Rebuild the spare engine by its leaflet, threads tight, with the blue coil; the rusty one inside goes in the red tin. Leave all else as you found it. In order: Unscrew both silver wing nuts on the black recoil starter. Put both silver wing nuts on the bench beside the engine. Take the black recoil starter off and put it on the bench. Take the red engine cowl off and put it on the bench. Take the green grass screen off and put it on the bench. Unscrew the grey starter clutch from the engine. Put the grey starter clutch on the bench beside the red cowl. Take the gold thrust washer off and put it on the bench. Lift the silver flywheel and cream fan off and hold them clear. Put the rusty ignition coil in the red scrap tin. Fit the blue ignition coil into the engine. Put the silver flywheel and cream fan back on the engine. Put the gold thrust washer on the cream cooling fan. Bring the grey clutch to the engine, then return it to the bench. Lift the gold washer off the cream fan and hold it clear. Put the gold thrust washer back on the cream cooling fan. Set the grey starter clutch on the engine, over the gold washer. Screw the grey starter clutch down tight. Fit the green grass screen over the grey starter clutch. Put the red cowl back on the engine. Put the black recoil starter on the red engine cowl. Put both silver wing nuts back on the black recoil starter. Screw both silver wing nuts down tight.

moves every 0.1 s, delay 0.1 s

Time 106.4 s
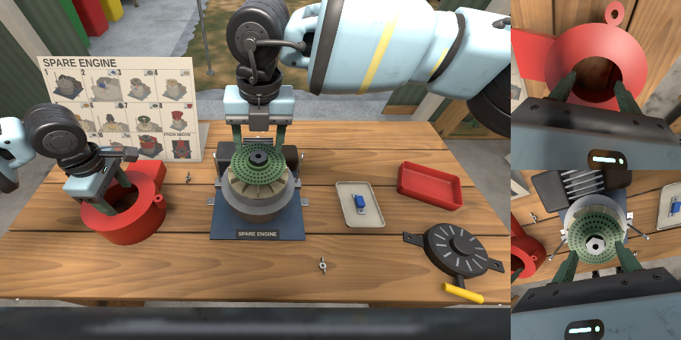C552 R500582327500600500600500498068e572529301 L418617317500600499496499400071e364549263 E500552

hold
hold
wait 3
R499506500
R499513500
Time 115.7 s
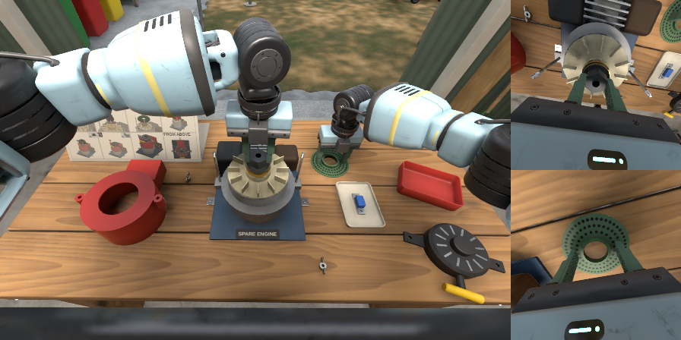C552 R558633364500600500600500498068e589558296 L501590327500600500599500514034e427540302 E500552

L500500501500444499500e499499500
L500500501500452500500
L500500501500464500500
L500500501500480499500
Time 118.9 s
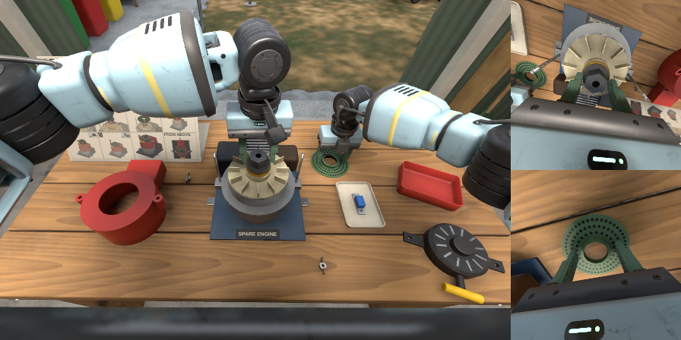C552 R558634364500600500600500498068e589558296 L501591327500600500402500519047e427540302 E500552

L500500500501556500500e499499500
L500500500501548500500
L500500500500537500475
L500500500500521500500
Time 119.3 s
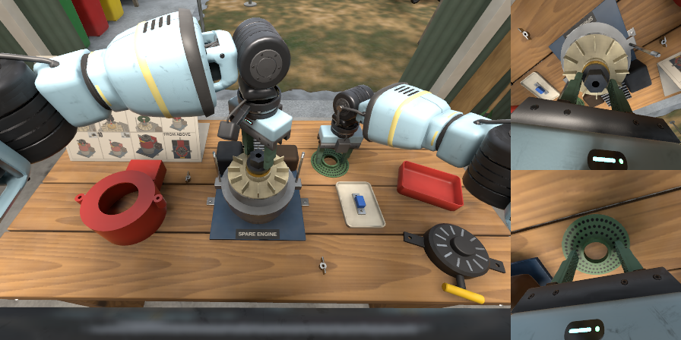C552 R558633364500600500600500498068e589558296 L501590327500600501442500582047e427540302 E500552

L500500500500508500500
hold
hold
hold
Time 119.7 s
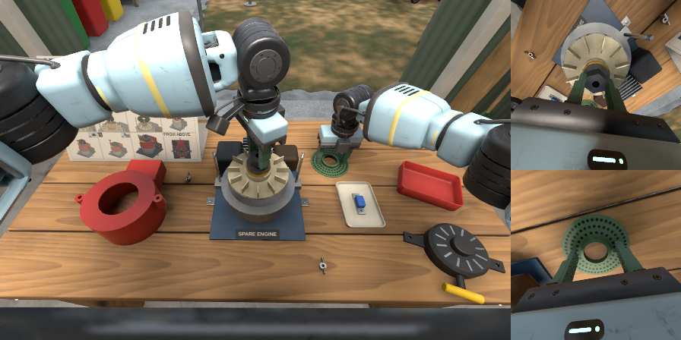C552 R558633364500600500600500498068e589558296 L501590327500600501454500589034e427540302 E500552

L500500500500484500500
L500500500500468500500e500498500
L500500500500456500500
L500500500500448500500
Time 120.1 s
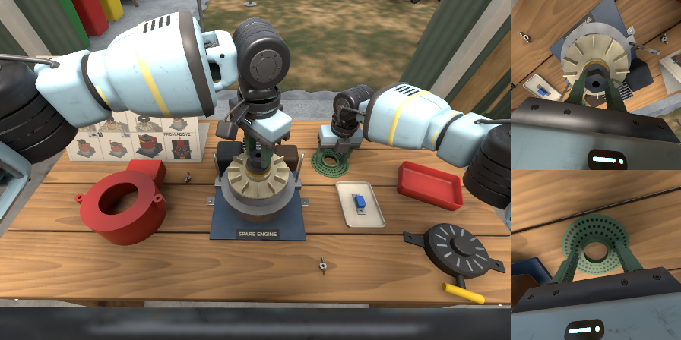C552 R558633364500600500600500498068e589558296 L501590327500600501422500563034e427540302 E500552

L500500500499444500500e501499500
L500500500499443500500
L500500500499442500500
L500500500499442500500e500499500
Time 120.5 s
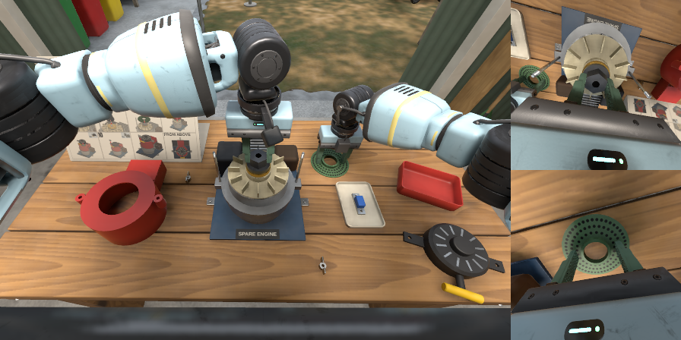C552 R558633364500600500600500498068e589558296 L501591327500600501400500494034e427540302 E500552

L500500500499443500500
L500500500499443500500
L500500500499442500500
L500500500499442500500e500499500
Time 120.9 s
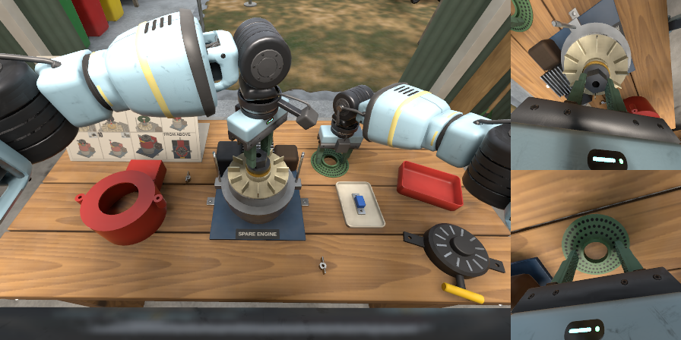C552 R558633364500600500600500498068e589558296 L501590327499600501449500414034e428540302 E500552

L500500500499443500500
L500500500499443500500
L500500500499443500500e498499499
L500500500499442499500
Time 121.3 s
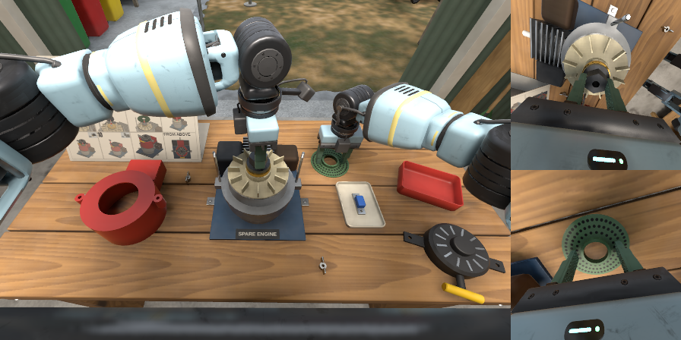C552 R558633364500600500600500498068e589558296 L501590327499600500531500405034e428540302 E500552

L500500500499442499500
L500500500499443499500
L500500500499443499500e499499500
L500500500499443499500
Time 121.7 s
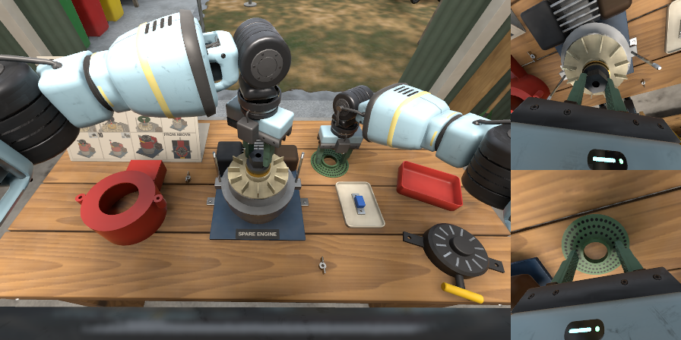C552 R558634364500600500600500498068e588558296 L501591327499600500588500452034e428540302 E500552

L500500500500443499500
L500500500500442499500e498500500
L500500500500442499500
L500500500500444499500
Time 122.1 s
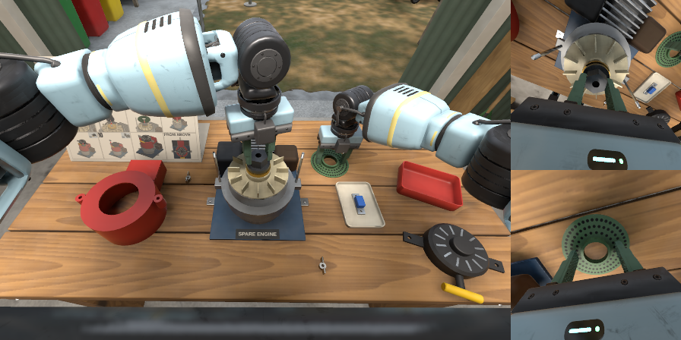C552 R558634364500600500600500498068e588558296 L501590327500600500589500545034e427540302 E500552

L500500500500453500500e499499500
L500500500500464500500
L500500500500480499500
L500500500500493499513
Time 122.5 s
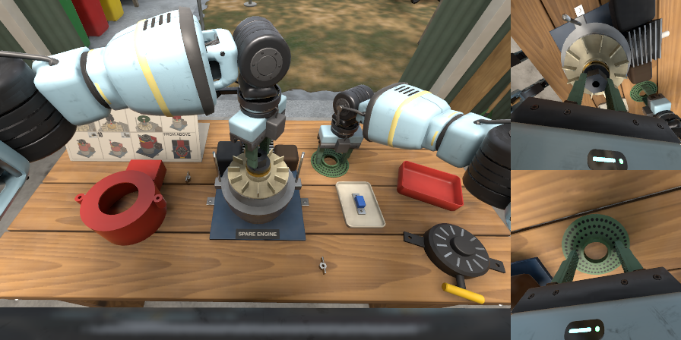C552 R558633364500600500600500498068e589558296 L501590327500600500555500583034e427539302 E500552

hold
L500500500500500500500
hold
L500500501500503500500
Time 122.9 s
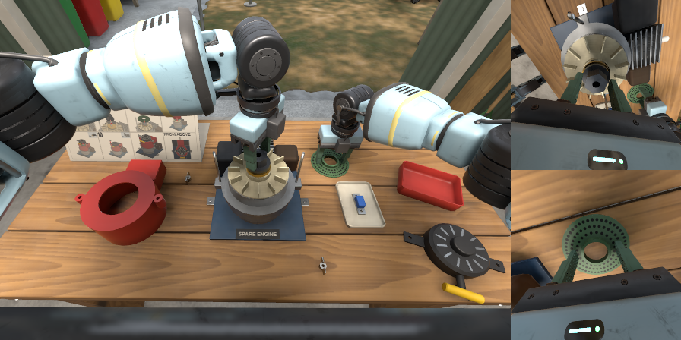C552 R558633364500600500600500498068e589558296 L501590327500600500553500585047e427539302 E500552

L500500501500515500500
L500500500500529500500
L500500499500543500500e500499500
L500500499500553500500
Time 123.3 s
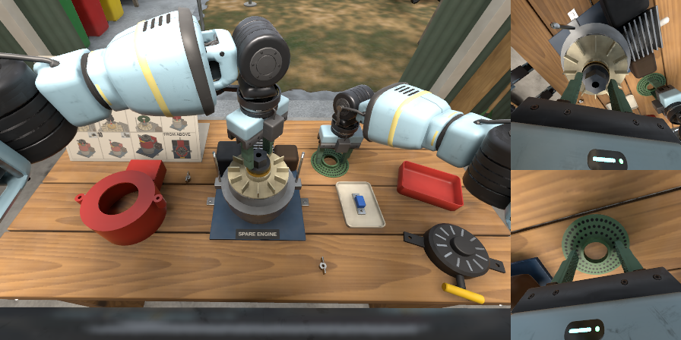C552 R558633364500600500600500498068e589558296 L501590327500600500582500557047e427540302 E500552

L500500500500556499500
L500500500500557499500e500499500
L500500500500557500500
L500500500501557500500
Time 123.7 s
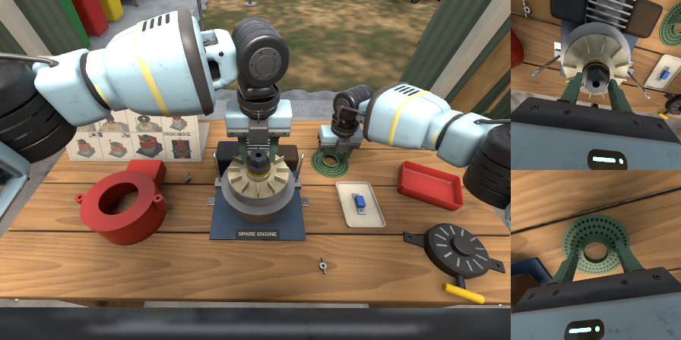C552 R558633364500600500600500498068e589558296 L501590327500600500599500487047e427540302 E500552

L500501500500557500500e501500500
L500500500500557500500
L500499500500557500500
L500500500500557500500e500499500
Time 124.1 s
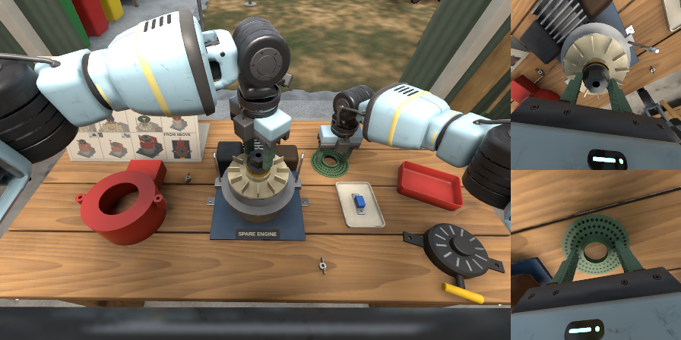C552 R558634364500600500600500498068e588558296 L501590327500600499546500411047e428540302 E500552

L500500500501557500500
L500500500501557500500
L500500500500557500500e500499500
L500500500500557500500
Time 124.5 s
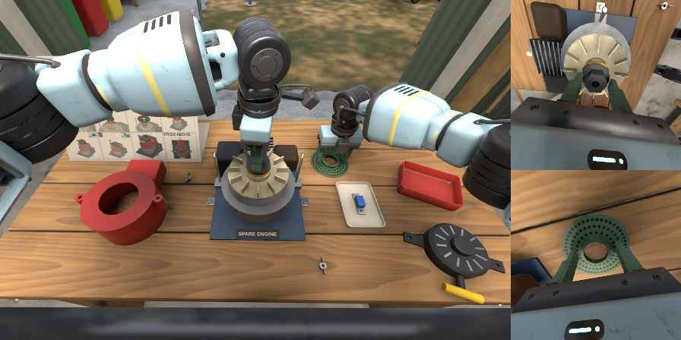C552 R558633364500600500600500498068e589558296 L501590327499600500463500407047e428540302 E500552

L500500500500557500500
L500500500500557500500e500499500
L500500500500557500500
L500500501500557499500
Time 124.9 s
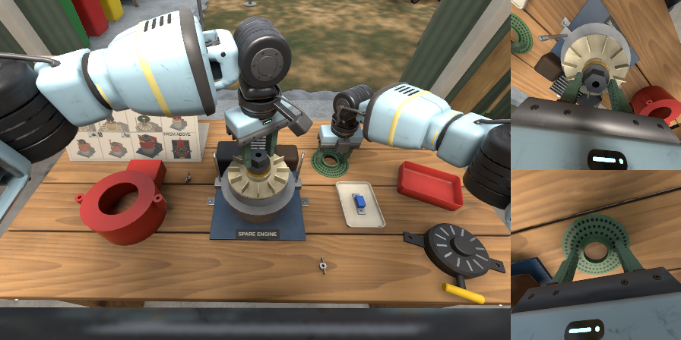C552 R558633364500600500600500498068e589558296 L501590327499600500410500457047e428540302 E500552

L500500501500557499500e500500500
L500500500501557500500
L500500500501557500500
L500501499500556500500e500500500
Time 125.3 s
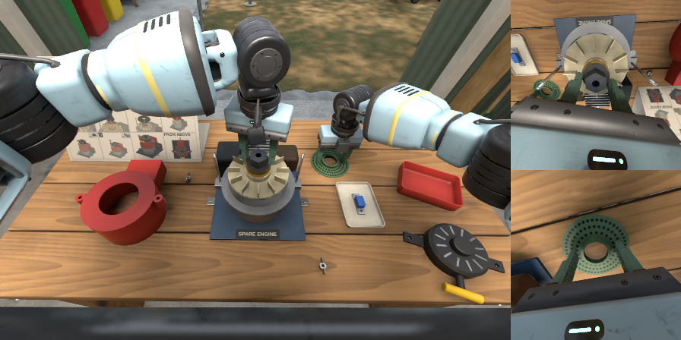C552 R558633364500600500600500498068e589558296 L501590327500600501408500540047e427540302 E500552

L500500500500548500500
L500499500500537500475
L500500500500521500500
L500500500500508500500
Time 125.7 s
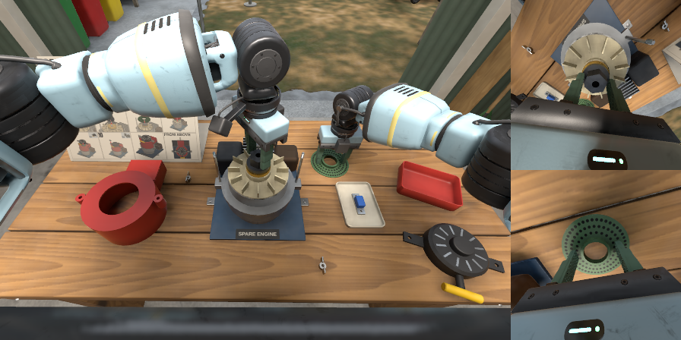C552 R558634364500600500600500498068e588558296 L501590327500600500452500588034e427541302 E500552

hold
hold
hold
L500500500500485500500
L500500500500468500500e500498500
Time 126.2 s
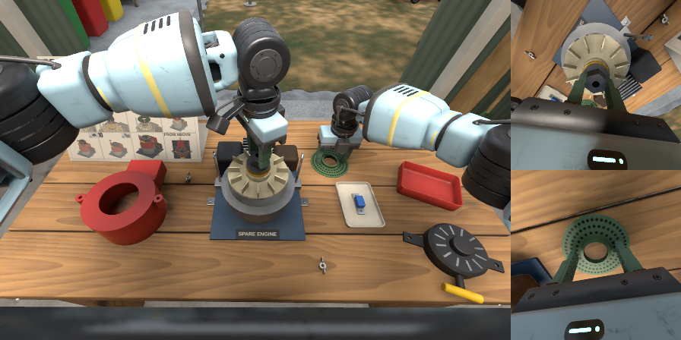C552 R558634364500600500600500498068e588558296 L501590327500600500454500589034e427541302 E500552

L500500500500455500500
L500500500500447500500
L500500500500444500500e500499500
L500500500500443500500
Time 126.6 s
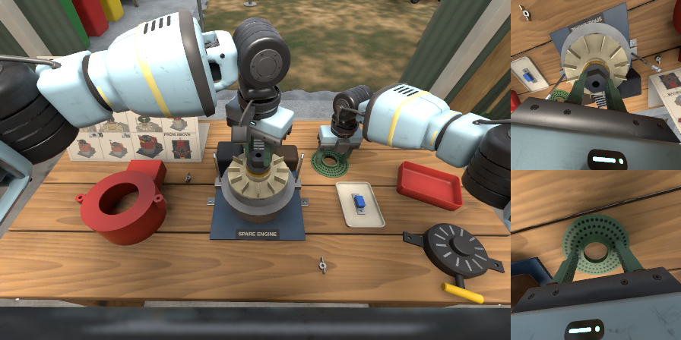C552 R558634364500600500600500498068e588558296 L501590327500600501406500535034e427540302 E500552

L500500500500443500500
L500500500499443500500e500499500
L500500500499443500500
L500500500500442500500
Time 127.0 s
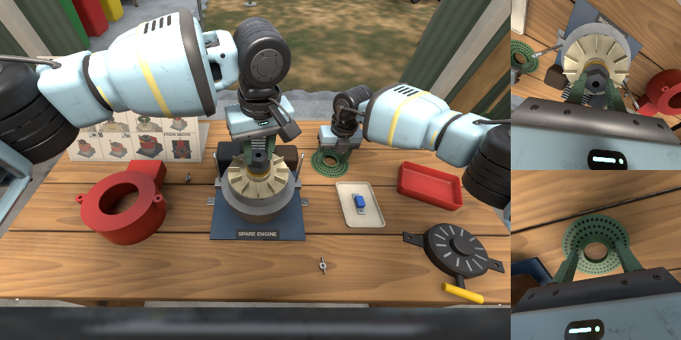C552 R558634364500600500600500498068e588558296 L501590327500600500412500453034e428540302 E500552

L500500500500442500500e500499500
L500500500499443500500
L500500500499443500500
L500500500499443500500e500499500
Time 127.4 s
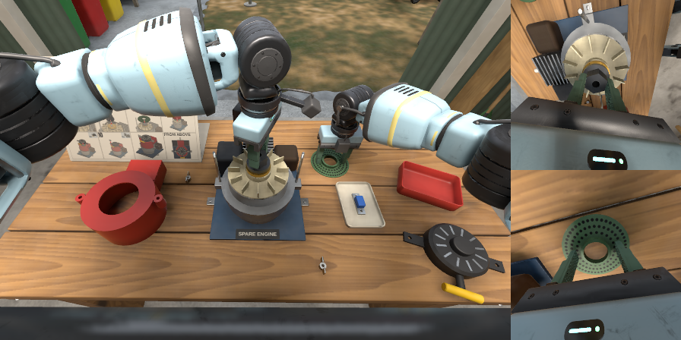C552 R558633364500600500600500498068e589558296 L501590327500600500468500405034e428540302 E500552

L500500500499442500500
L500500500499442500500
L500500500499443500500
L500500500499443500500e500498500
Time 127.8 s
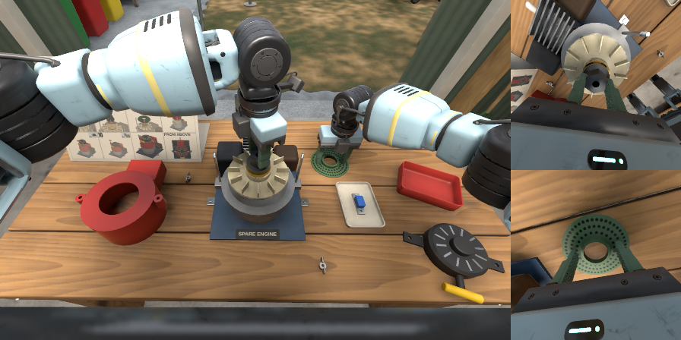C552 R558634364500600500600500498068e588558296 L501590327500600500551500414034e428540302 E500552

L500500500499442500500
L500500500499442500500
L500500500499443500500
L500500500499443500500e499498500
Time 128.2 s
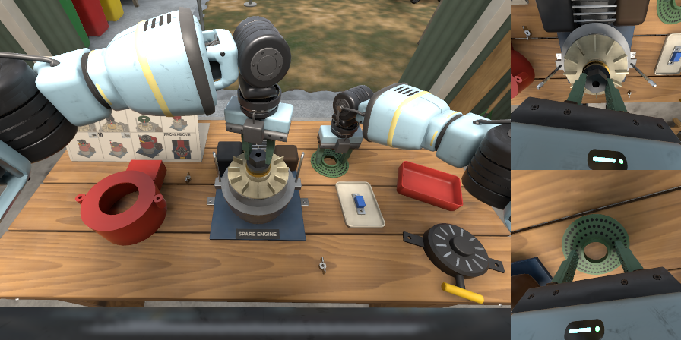C552 R558634364500600500600500498068e588558296 L501590327500600500600500493034e428540302 E500552

L500500500499443500500
L500500500499444500500
L500500500500452499500
L500500500500464499500
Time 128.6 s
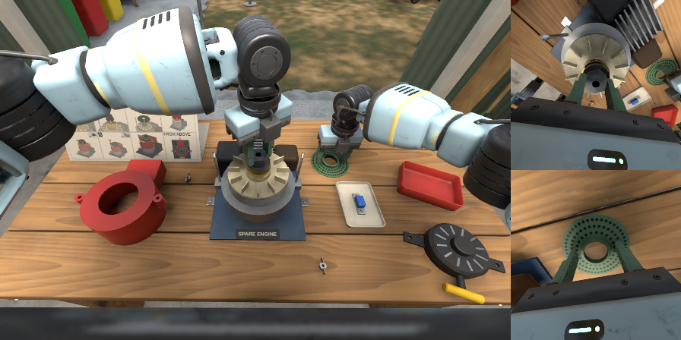C552 R558633364500600500600500498068e589558296 L501590327500600500579500562034e427539302 E500552

L500500500500480500500e498498499
L500500500500493499513
hold
L500500500500500500500
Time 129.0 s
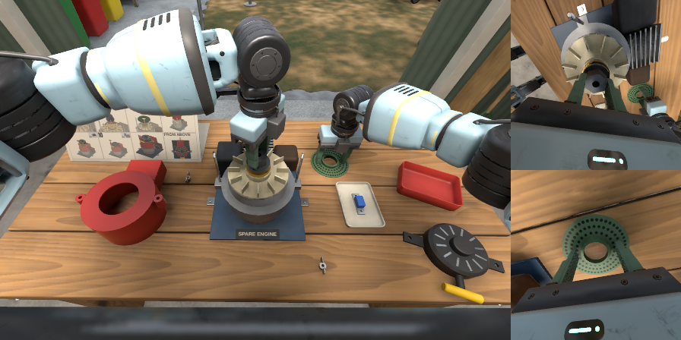C552 R558634364500600500600500498068e588558296 L501590327500600500553500585041e427539302 E500552

hold
L500500500500503500500
L500500500500515500500
L500500500500529500500
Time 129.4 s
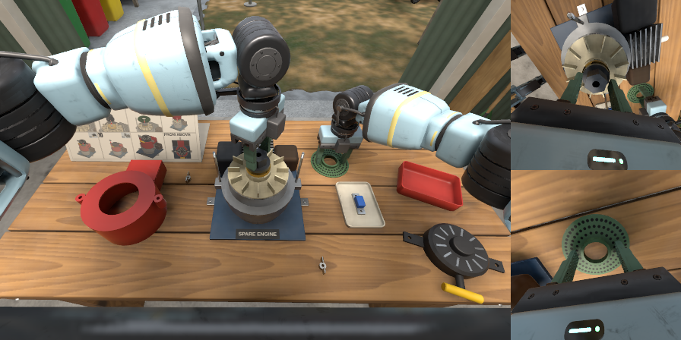C552 R558634364500600500600500498068e588558296 L501590327500600500557500582047e427540302 E500552

L500500500500543500500e500499500
L500500500500553500500
L500500500500556500500
L500500500500557500500e500500500
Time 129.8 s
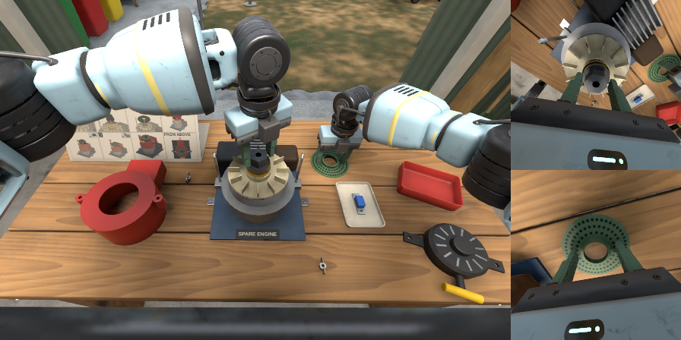C552 R558634364500600500600500498068e588558296 L501590327500600500596500529047e427540302 E500552

L500500500500557500500
L500500500500557500500
L500500500500557499500e500499500
L500500500500557499500
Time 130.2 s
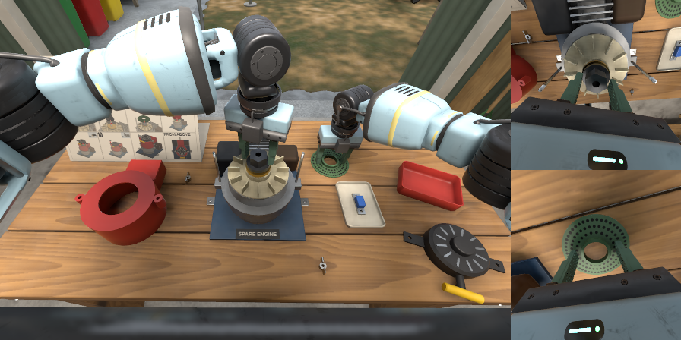C552 R558633364500600500600500498068e589558296 L501590327500600500585500447047e427540302 E500552

L500500500500557500500
L500501500500557500500e501500500
L500500500501557500500
L500500500501557500500
